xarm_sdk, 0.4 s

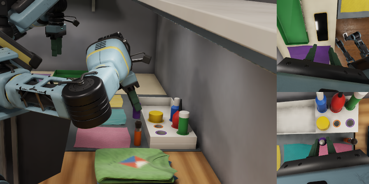R 476 -371 871, 38 -13 -92, -30 -95 1, 24. L 453 222 940, 0 0 -100, -71 -71 0, 40. Base. Camera -165 -1295 1239, 55 79 -28, 83 -56 5
right.set_servo_cartesian([476.2, -371.3, 870.6, 179.3, -23.5, -17.4])
right.set_gripper_position(182)
left.set_servo_cartesian([453.4, 222.4, 939.7, -179.8, -0.1, -44.9])
left.set_gripper_position(312)
base.move(0.0, 0.0, 0.0)

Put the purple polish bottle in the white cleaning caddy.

right.set_servo_cartesian([478.4, -465.9, 884.4, 179.5, -23.2, -18.0])
right.set_gripper_position(0)
left.set_servo_cartesian([453.5, 222.3, 939.6, -179.8, 0.0, -44.9])
base.move(-0.1, 0.0, 0.0)
